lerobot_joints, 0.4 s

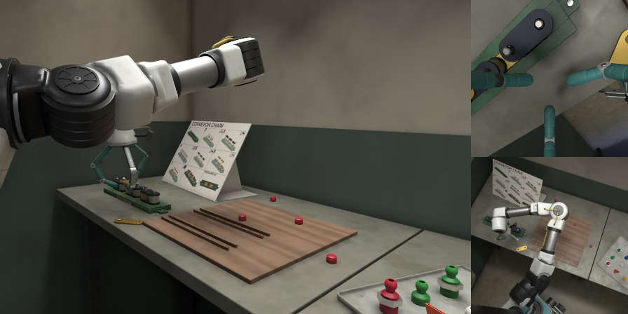R joints -36 116 43 119 -83 78 94, 453 -299 51, 9 -8 -99, -67 74 -12, 46, tips 0 -29 167, 25 15 167, -26 15 168. Torso joints 257. Base. Camera -530 -242 285, 92 -37 -13, -37 -93 2
{"j1.pos": -36.4, "j2.pos": 115.5, "j3.pos": 42.8, "j4.pos": 118.5, "j5.pos": -82.6, "j6.pos": 78.3, "j7.pos": 93.9, "grip.pos": 26, "thumb_x.pos": 0.0, "thumb_y.pos": -29.0, "thumb_z.pos": 167.1, "index_x.pos": 25.0, "index_y.pos": 15.1, "index_z.pos": 167.1, "middle_x.pos": -25.6, "middle_y.pos": 14.9, "middle_z.pos": 167.6, "t1.pos": 257.4, "forward.pos": 0.0, "left.pos": 0.0, "turn_left.pos": 0.0}

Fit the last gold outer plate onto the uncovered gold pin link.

{"j1.pos": -32.5, "j2.pos": 101.4, "j3.pos": 39.8, "j4.pos": 136.6, "j5.pos": -90.7, "j6.pos": 83.4, "j7.pos": 87.6, "grip.pos": 26, "thumb_x.pos": 0.0, "thumb_y.pos": -29.1, "thumb_z.pos": 167.0, "index_x.pos": 24.8, "index_y.pos": 14.9, "index_z.pos": 167.0, "middle_x.pos": -25.8, "middle_y.pos": 14.9, "middle_z.pos": 167.7, "t1.pos": 257.8, "forward.pos": 0.0, "left.pos": -0.1, "turn_left.pos": 0.0}
